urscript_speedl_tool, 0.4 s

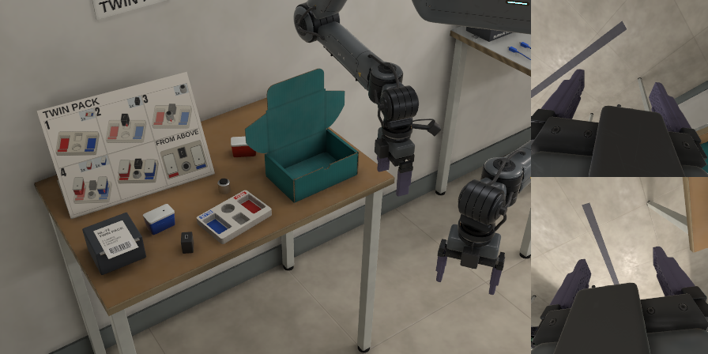R 256 1012 1273, 0 100 0, -31 0 95, 90. L 363 1041 966, 0 100 0, -93 0 37, 94. Base. Camera 1203, -3 62 79, 100 5 0

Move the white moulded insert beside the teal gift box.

speedl(in_tool([0.142, -0.065, 0.024, 0.00, 0.00, -0.67]), a=5) # right
rq_move(11) # right
speedl(in_tool([0.000, 0.000, 0.000, 0.00, 0.00, 0.00]), a=5) # left
rq_move(0) # left
set_base([0.000, 0.000, 0.000])
